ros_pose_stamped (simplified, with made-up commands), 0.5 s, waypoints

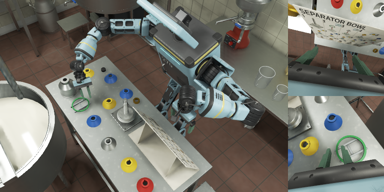R 597 -249 66, 15 56 -82, 97 -26 0, 32. L 380 360 333, 0 0 -100, 0 -100 0, 110. Base. Camera 937 773 1411, -38 -48 -79, -79 61 1
right_pose: {position: {x: 0.5973, y: -0.2493, z: 0.0657}, orientation: {x: -0.756, y: -0.579, z: -0.241, w: 0.185}}
right_gripper: {position: 0.0319}
left_pose: {position: {x: 0.3798, y: 0.3603, z: 0.3333}, orientation: {x: 1.000, y: 0.001, z: 0.000, w: 0.000}}
left_gripper: {position: 0.1100}
base: {forward: 0.0000, left: 0.0000, turn_left: 0.000}

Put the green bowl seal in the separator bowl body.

right_pose: {position: {x: 0.5963, y: -0.2458, z: 0.0291}, orientation: {x: -0.756, y: -0.580, z: -0.241, w: 0.185}}
left_pose: {position: {x: 0.3800, y: 0.3599, z: 0.3335}, orientation: {x: 1.000, y: 0.001, z: 0.000, w: 0.000}}
base: {forward: 0.0000, left: -0.0002, turn_left: 0.000}
